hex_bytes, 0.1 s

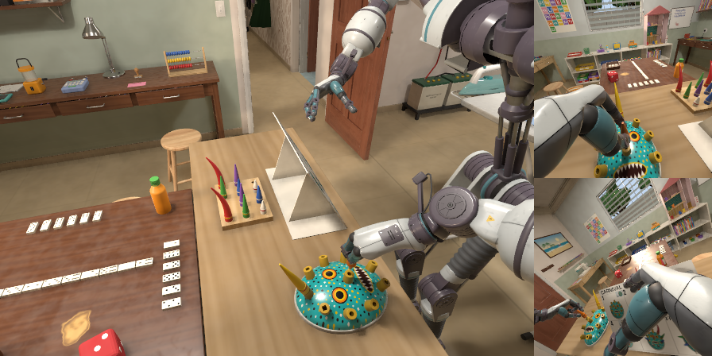R 207 465 997, 17 42 -89, -98 -1 -20, 119, tips 21 -14 152, 30 130 154, 6 130 154. L 187 600 496, -18 90 39, 94 4 34, 2, tips 21 -42 152, 24 -73 154, 9 -55 79. Base. Camera 1541, -2 60 80, 100 4 0

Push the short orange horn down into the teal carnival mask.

800800800800800800000800800800800800800800800800800800800800800800FFF800800800800800800800800800800800800
